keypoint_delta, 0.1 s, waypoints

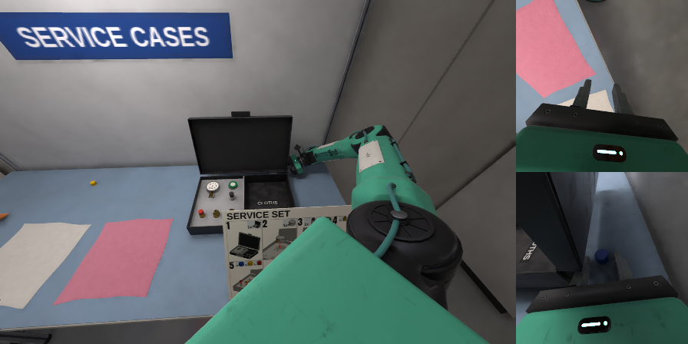R 113 643 684, -89 44 -14, -16 0 99, 44. L -590 455 61, 0 100 1, -54 0 -84, 40. Base. Head -40 43. Camera 666, 0 68 73, 100 0 0

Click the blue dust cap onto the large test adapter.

R497499500500502500500502500 L500500500499500499499500499 B500500500
